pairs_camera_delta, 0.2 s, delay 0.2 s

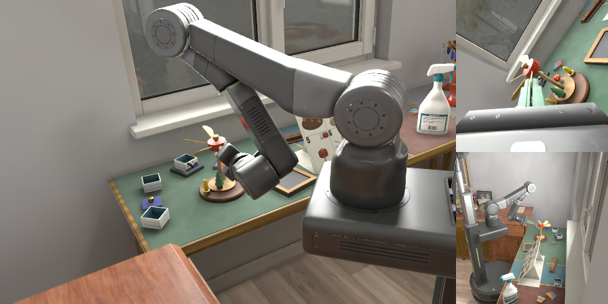R -2 3 1091, -29 -25 93, 72 59 38, 2. Base. Camera 645, -9 -90 -43

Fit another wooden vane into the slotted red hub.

position x=-2 y=-1 z=+4 grip=-1 | base forward=+0 left=+0 turn_left=+0.0
